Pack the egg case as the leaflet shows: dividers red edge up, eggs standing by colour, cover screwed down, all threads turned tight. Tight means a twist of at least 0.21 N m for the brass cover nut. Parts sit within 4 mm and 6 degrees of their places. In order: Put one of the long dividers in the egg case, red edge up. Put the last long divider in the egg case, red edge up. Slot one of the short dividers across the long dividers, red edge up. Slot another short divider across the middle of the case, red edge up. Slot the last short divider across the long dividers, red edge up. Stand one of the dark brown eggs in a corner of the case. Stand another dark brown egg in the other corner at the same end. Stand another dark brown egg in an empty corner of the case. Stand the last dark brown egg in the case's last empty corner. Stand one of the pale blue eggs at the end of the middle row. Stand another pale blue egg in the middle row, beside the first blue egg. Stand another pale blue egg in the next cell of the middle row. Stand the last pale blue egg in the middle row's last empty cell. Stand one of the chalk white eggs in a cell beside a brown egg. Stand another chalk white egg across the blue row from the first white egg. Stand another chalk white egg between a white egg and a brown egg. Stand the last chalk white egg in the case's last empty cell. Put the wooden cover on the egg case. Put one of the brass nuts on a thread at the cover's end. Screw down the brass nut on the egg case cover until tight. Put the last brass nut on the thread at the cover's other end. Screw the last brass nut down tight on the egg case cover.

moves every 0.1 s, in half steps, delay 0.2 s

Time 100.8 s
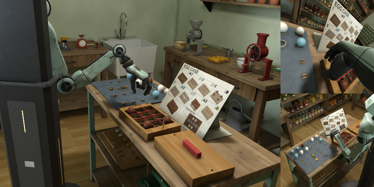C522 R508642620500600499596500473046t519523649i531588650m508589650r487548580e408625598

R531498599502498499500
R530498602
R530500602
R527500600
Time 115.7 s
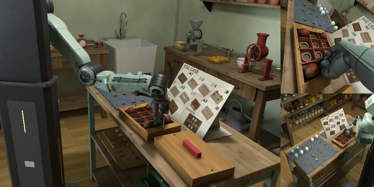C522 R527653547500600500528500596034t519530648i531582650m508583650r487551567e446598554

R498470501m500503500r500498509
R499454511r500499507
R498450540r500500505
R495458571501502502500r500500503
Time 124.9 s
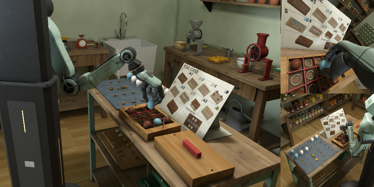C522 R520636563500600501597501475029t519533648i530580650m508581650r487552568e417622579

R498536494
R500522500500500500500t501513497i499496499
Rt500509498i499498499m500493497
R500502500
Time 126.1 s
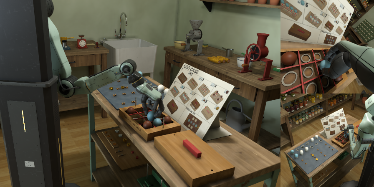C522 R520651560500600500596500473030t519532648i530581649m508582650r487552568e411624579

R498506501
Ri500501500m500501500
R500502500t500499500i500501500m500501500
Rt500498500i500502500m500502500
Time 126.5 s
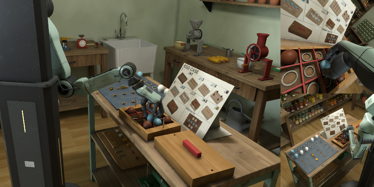C522 R520653560500600500596500473033t519531648i530582649m508583650r487552568e411625580

Rt500493500i500506500m500506500r500499502
R500498500t500492500i500506500r500498506
R498480501t500495500r500497508
R499458503r500498508
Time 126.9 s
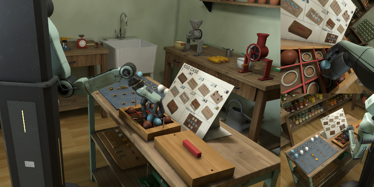C522 R520653560500600500596500473043t519525648i530587649m508588650r487551570e411625580

R496450526r500499506
R493454559i500500501
R491470585500498500500m500499500r500500502
R487488598
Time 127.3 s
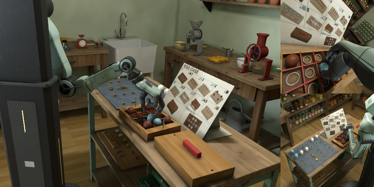C522 R519643566500600500596500473047t519523648i530589650m508589650r487549579e413624581

R486498603500498500500
R485500601501496502500
R485500601
R486500603
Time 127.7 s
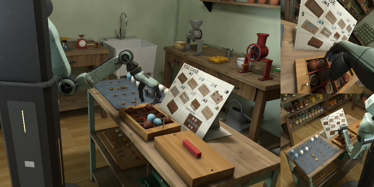C522 R516642589500600499597500475046t519523648i530588650m508588650r487549579e410625588

R486500603502498499500
R486500603
R486500603500496500500
R485500601
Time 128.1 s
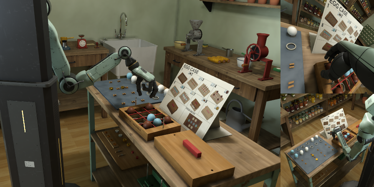C522 R513642612501600500597499476046t519523648i530588650m508588650r487549579e409625594

R483500602
R482500602503498501500
R482500602503496501500
R481500600
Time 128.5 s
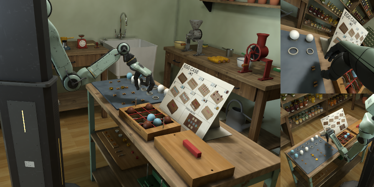C522 R510642635500600499597499477046t519523648i530588650m508588650r487549579e411623602

R481498600
R479500601500498500500
R479500601500496500500
R479500601
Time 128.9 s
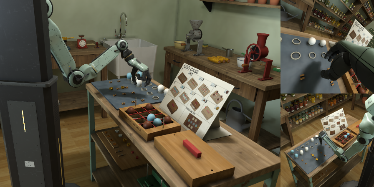C522 R505642660500600499598500479046t519523648i530588650m508588650r487549579e413621612

R477500601503498501500
R477498601
R477498601502496499500
R475498600
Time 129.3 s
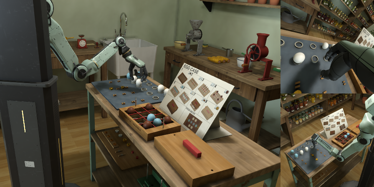C522 R501642680500600499598500480046t519523648i530588650m508588650r487549579e415616623

R475500600
R475500600502498499500
R475500600
R474498598500498500500
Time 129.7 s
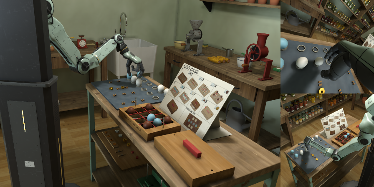C522 R495642702500600500598500482046t519523648i530588650m508588650r487549579e416608636

R476498598500496500500
R475498596
R478500584
R482500570502498499500
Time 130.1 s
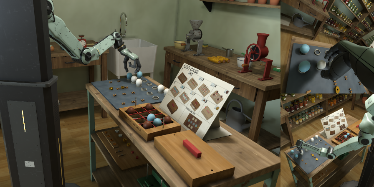C522 R490642724500600499599500484046t519523648i530588650m508588650r487549579e417597651

R488510548
R495518525
R499516509
hold
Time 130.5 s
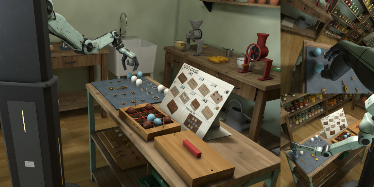C522 R487644736500600499599499485046t519523648i530588650m508588650r487549579e417587660

hold
R500500500
hold
Ri500498500m500498500
R499514498m500499499
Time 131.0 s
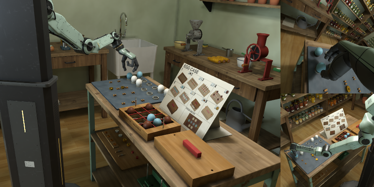C522 R487645736500600499599500485046t519523648i530588650m508588650r487549579e417587660

R499530498t501505499i500496499m500497499r500500499
R499536498t500502500i501499500m500499500r500500501
R500530500t500502500i500498500m500499500r500499500
R500522500t500505500i500496500m500497500r500500498
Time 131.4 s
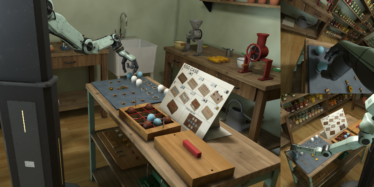C522 R487650736500600499599500485040t519526648i530585650m508586649r487549579e417587660

R500510500t500501500i500498500m500498500r499500500
R500504500i500499500m500499500r500500501
Rt500506499i500497499m500497499r500500499
Rt500501500i500501500m500500501r500500501
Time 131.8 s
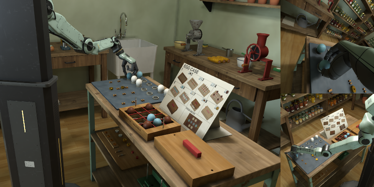C522 R487653736500600499599500485037t519528648i531583650m508584649r486548579e417587660

Rt500503500i500499500m500498500r500500499
Rt500497501i500501500m500501501r500500501
Rm500497500
Rm500495500
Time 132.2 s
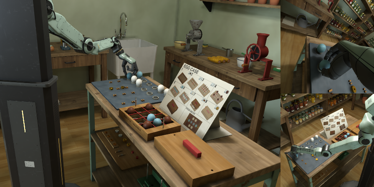C522 R487653736500600500599500485034t519530648i531583650m508583650r486548579e417587660

hold
Rm500495500
Rt500504499m500499499
Rt501508499i500498500m500498499r500500498
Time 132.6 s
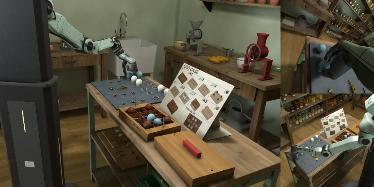C522 R487653736500600499599500485035t519527649i531583650m508578650r486548579e417587660

Rt501509499i500497500r500500496
Rm500497499
R500484500t500506499i500497499m500495498r500500496
R500460500t500507498m500494498r500500497
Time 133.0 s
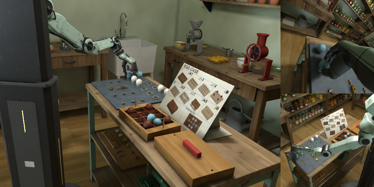C522 R487653736500600499599500485031t520531649i531582650m508579650r486548576e417587660

R501436491t500509498i499496499m499493498r500500497
R503422476t500510498r500501497
R509430455t500511498i499496500m499493498r500501497
R517458432501502502500t500513497i499495499m500493497r500501497
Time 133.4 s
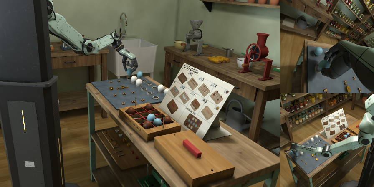C522 R487639733501600500599499485030t520531648i530581650m508578650r486549572e417590658

R523482411t500514497i499494499m500492497r500501497
R523494401498502501500
R524498394t501514497i500493499m500490497r500501498
R525500392498504501500i500493498r500502499
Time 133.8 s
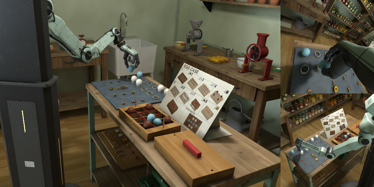C522 R491635716500600501599500484029t519532648i530581650m508578650r486550569e417602646

R525502392
R525502392
R525502392498504501500
R523500392
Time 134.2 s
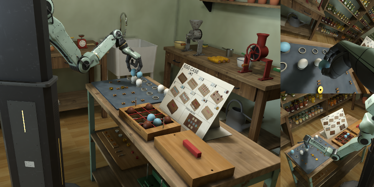C522 R496635692500600501598500482028t520531649i531580650m508577650r486552567e416611631

R523500392
R521500393498502501500
R519500393498504501500
R519500393
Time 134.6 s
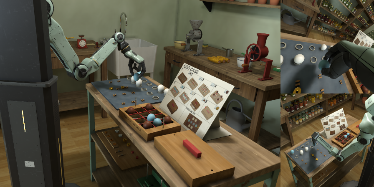C522 R501635668500600501598500480028t520531649i531580650m508577650r486552568e415618618

R517500394499502498500
R517500394499504498500
R515500393
R515500393498502501500
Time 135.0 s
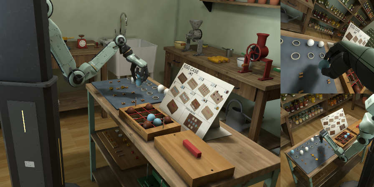C522 R505635644500600501598500478028t520531649i531580650m508577650r486552568e412622607

R515500393498504501500
R513500393
R510500392
R512498391500502500500
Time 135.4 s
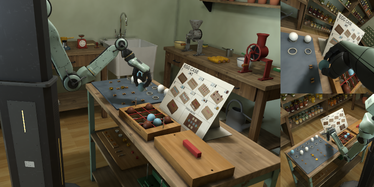C522 R508635620500600500597500476028t520531649i531580650m508577650r486552568e410624597

R510500392498504501500
R510500392
R511498394499502498500
R511498394499504498500t500515497m500491496
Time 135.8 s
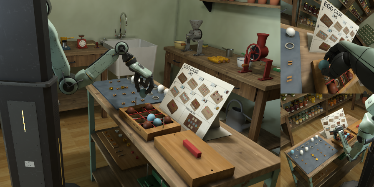C522 R511635593500600500597500475028t520531649i531580650m508577650r486552568e410625590

R509504401
R508522426
R507540454
R502542479498502501500
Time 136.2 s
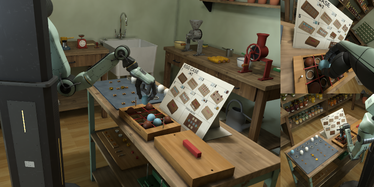C522 R513637575500600501596500474028t519531649i531580649m508577650r486552568e410625584

R499532496
R498518501
Rt500510498i499496500m500493497
hold
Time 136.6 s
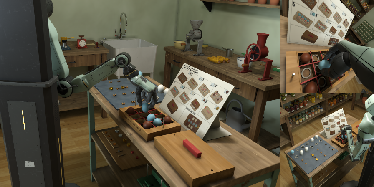C522 R513644572500600500596500473028t519531649i531580649m508577650r486552568e407626583

Ri499496499
R501502502
R499518498
R501532496
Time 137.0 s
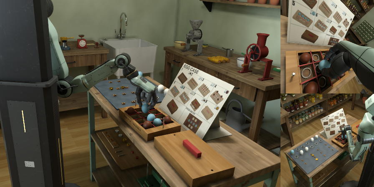C522 R513644572500600500596500473029t519531649i531580650m508577650r486552568e407626583

R501534497
R499530498t500508498i499498499m500495498
R498520501t500502500i500499500m500499500
R498510501t500499500i500501500m500501500
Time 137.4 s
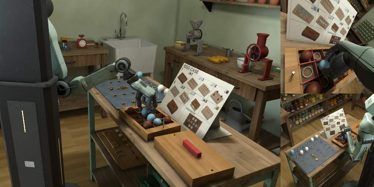C522 R513651572499600500596500473029t519531649i531580650m508578650r486552568e404627583

R500504500
Rt500499500i500501500m500501500
Rt500499500i500501500m500501500
Rt500497500i500503500m500504500
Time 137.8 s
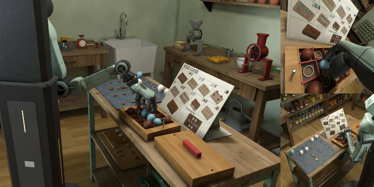C522 R513653572500600500596500473032t519529649i531581650m508579650r486552568e403627584

Rt500493499i500507500m500509499r500498504
R500496500i500507500m500509499r500499506
R500476500t501497500m500506500r500499506
R499454504i500501500r500499506
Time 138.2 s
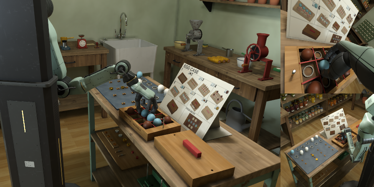C522 R513653572500600500596500473045t519523649i531587650m508586650r486550571e403627584

R506450534500494500500r500499505
R513458567500488500500t500501500r500498505
R516476591500486500500
R517492602500484500500
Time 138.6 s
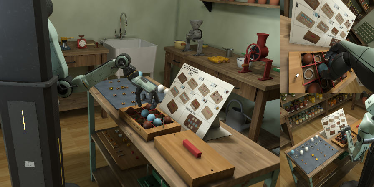C522 R515643579500600500597500477047t519523649i531589650m508589650r486549578e408626585

R516500606500484500500
R514498607502484499500
R508500606503486501500
R502500606503488501500
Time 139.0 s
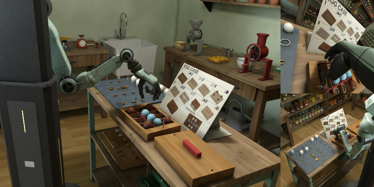C522 R518642602500600499599500489046t519523649i531589650m508589650r486548579e412624591

R498500607502488499500
R496500608500486500500
R495500606500482500500
R493500605502478499500
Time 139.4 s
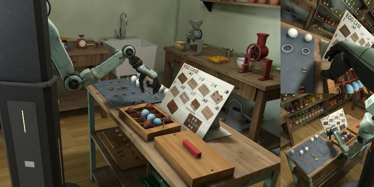C522 R518642629500600499600500500046t519523649i531589650m508589650r486548579e415623598

R491500605502476499500
R492498607502478499500
R491498605502480499500
R489498606502480499500
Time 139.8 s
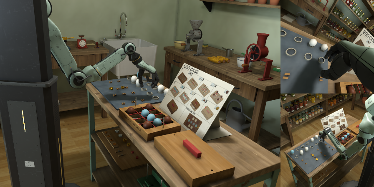C522 R517642653500600499599500517046t519523649i531589650m508589650r486548579e418620606

R487500607502480499500
R487500607502480499500
R487500605502480499500
R488500604502482499500
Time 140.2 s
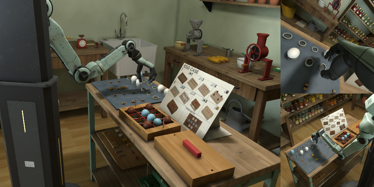C522 R514642674500600499595500530046t519523649i531589650m508589650r486548579e421616615

R487500607502482499500
R487498607502482499500
R487498605502482499500
R487498605502482499500
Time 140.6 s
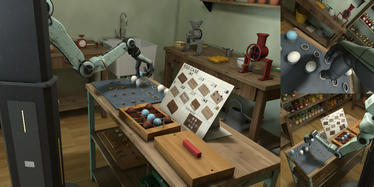C522 R511642698500600499590500543046t519523649i531589650m508589650r486548579e425610626

R488500604502484499500
R489498606502484499500
R488498604502482499500
R488498602502482499500
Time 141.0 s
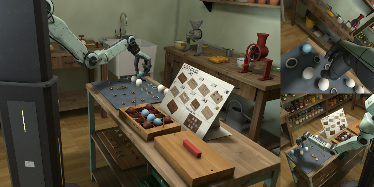C522 R509642722500600499584501555046t519523649i531589650m508589650r486548579e429599639

R488500590504484499500
R492500574504486499500
R496510547502492499500
R500518525
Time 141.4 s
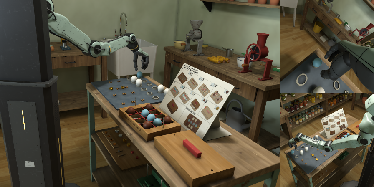C522 R506642743500600499575501566046t519523649i531589650m508589650r486548579e433585652

R500518508
hold
R502500499
hold
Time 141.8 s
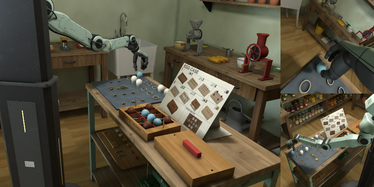C522 R506645745500600500575501566046t519523649i531589650m508589650r486548579e433581654

hold
R502516499t500502500m500498500
R502532499t500501500m500499500
R501536497t500505499i500498500m500497499r500500499
R502530499t500501500i500499500m500498500r500500501
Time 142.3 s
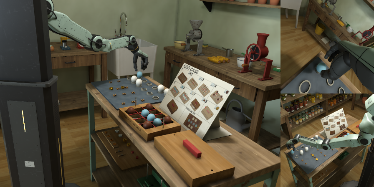C522 R506649745500600500575500566045t519524649i531589650m508587650r486548579e434580655

R500520500t500503500i500496500m500497500
R500510500i500499500m500499500r500500501
Rt501508499i499497500m500497499r500500497
Rt500501500i500499500m500499500r500500499
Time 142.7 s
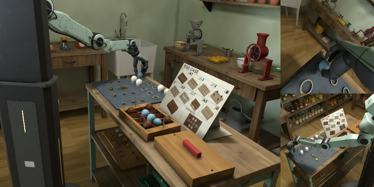C522 R506653745500600500575500566040t519527649i531586650m508585650r486548580e435579655

Rt500502500m500498500
Rt499498500i500499500m500500501r500500502
Rr500500501
Rt500501500m500499500
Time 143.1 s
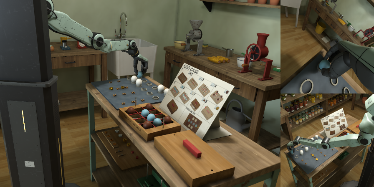C522 R506653745500600500575500566035t520530649i531585650m508583650r486548579e435579655

Rt500504500i500496500m500495499
Rm500494499
Rt500499500i500496500m500498500
Rt500504499i500500499
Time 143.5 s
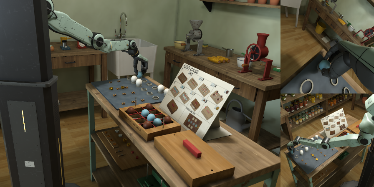C522 R506653745500600500575500566032t520530649i531582650m508581650r486548580e435579655

Rt501510498i500498499m500497499r500501497
Rt501517496i499496499m500495498r500500496
Ri499494499m499494497
R498496501i499493499m499492497r500500497
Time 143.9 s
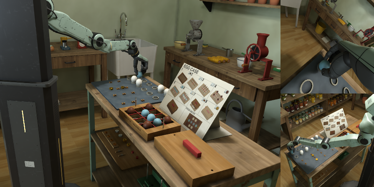C522 R506653745500600500575500566031t520532648i531582649m508581650r486549578e435579655

R500476500i499492498r500500497
R499450498r500500497
R500428492r500501497
R501414483r500501497
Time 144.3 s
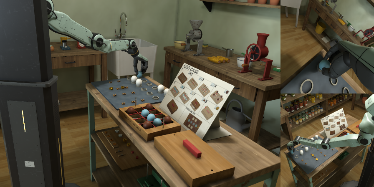C522 R506648745500600500575500566029t519533648i531582650m507580649r486549573e434581654

R504422465500502500500
R505440450500504500500r500501497
R504460434498510501500
R507476416499518503500
